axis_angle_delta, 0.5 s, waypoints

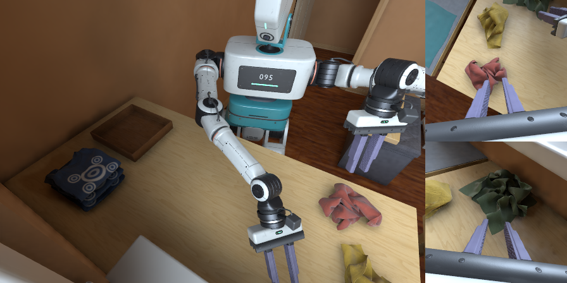R 750 100 41, 65 32 -69, 44 -90 0, 39. L 453 274 201, 25 6 -97, 25 -97 1, 30. Base. Camera 906 -59 690, -69 -13 -71, -18 98 0

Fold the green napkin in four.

right position: 1.2 0.5 -2.5; rotation: 0.15 -0.87 -0.47 0.3; gripper: 3.9
left position: 0.0 0.0 0.0
base: 0.0 0.0 0.0
